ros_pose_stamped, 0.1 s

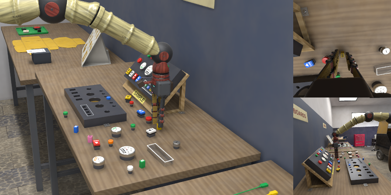R 713 -429 897, 0 0 -100, -41 -91 -1, 25. Camera -248 -1361 1545, 64 67 -38, 73 -68 2
pose: {position: {x: 0.7133, y: -0.4285, z: 0.8974}, orientation: {x: -0.978, y: 0.211, z: -0.002, w: 0.002}}
gripper: {position: 0.0246}

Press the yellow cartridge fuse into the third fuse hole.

pose: {position: {x: 0.7130, y: -0.4287, z: 0.8972}, orientation: {x: -0.977, y: 0.211, z: -0.003, w: 0.002}}
gripper: {position: 0.0086}
